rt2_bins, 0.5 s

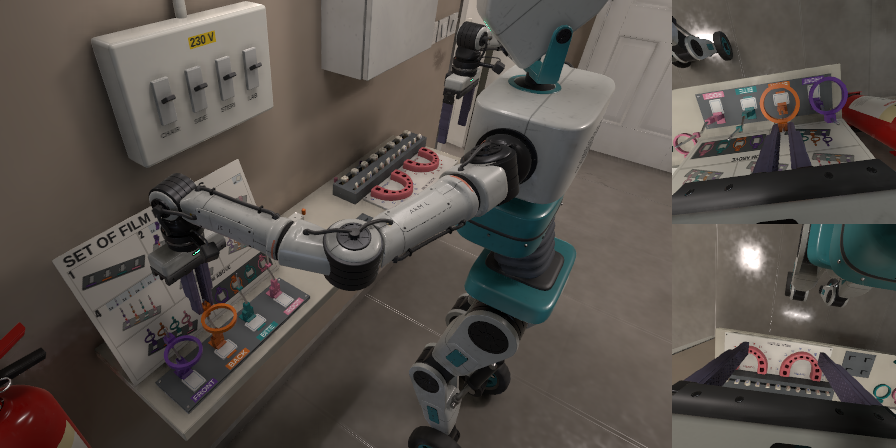R 290 -200 222, 0 0 -100, 0 100 0, 128. L 431 624 129, 1 0 -100, 1 100 0, 15. Base. Camera -111 930 795, 45 -63 -63, -81 -59 2

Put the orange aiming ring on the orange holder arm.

0 128 128 128 128 128 128 0 128 128 121 128 128 128 195 128 128 128
